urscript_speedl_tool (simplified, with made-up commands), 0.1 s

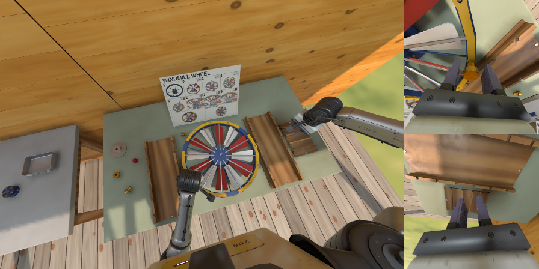R 441 608 264, -1 100 0, -56 0 83, 22. L -43 690 29, 0 100 0, -75 0 -66, 46. Base. Head -15 69. Camera 800, 0 93 36, 100 0 0

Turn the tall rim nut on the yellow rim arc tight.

right: speedl(in_tool([0.000, 0.000, 0.000, 0.00, 0.00, 0.00]), a=5)
right: rq_move(195)
left: speedl(in_tool([-0.007, -0.003, -0.030, -0.03, -0.43, 0.00]), a=5)
left: rq_move(132)
set_base([0.000, 0.000, 0.00])
set_head([0.00, 0.00])
